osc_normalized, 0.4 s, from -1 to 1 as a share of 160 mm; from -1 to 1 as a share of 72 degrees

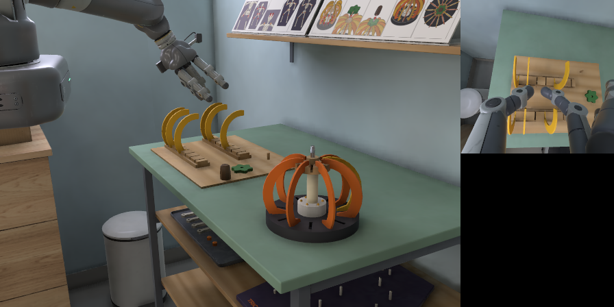R 502 613 175, 51 3 -86, 21 -97 10, 12, tips 0 -18 176, 30 125 157, 0 17 178, -30 124 157. Base. Camera 232 -800 414, 23 93 -29, 97 -25 -3

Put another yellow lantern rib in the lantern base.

[0.055, 0.154, -0.169, -0.001, -0.006, -0.041, 0.84, 0.000, 0.000, 0.000, 0.000, 0.000, 0.000, 0.000, 0.000, 0.000, 0.000, 0.000, 0.000, 0.000, 0.000, 0.000]
